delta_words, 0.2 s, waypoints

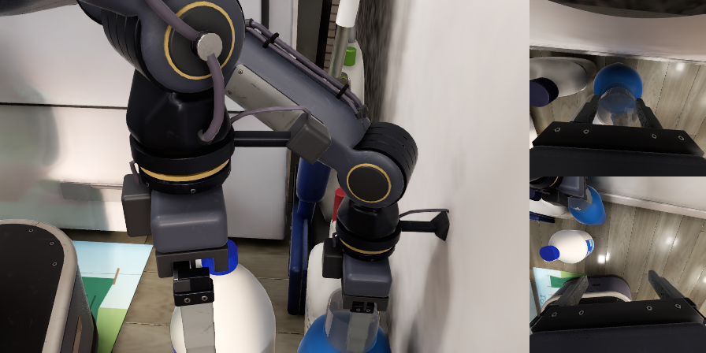R -55 312 305, 0 100 0, 16 0 -99, 110. L 112 489 439, -1 100 1, -8 1 -100, 65. Camera 765, 0 54 84, 100 0 0

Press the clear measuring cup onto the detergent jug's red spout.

R right 0 tipaway 0 L right 0 tipaway 0 close 3
